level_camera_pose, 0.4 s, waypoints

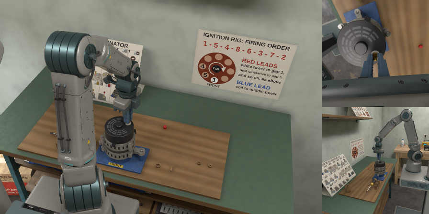R -83 875 905, 0 100 0, 48 0 88, 9. Base. Camera 1087, 3 67 74, 100 -4 0
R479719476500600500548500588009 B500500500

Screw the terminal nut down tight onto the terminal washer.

R479719476500600500598500519000
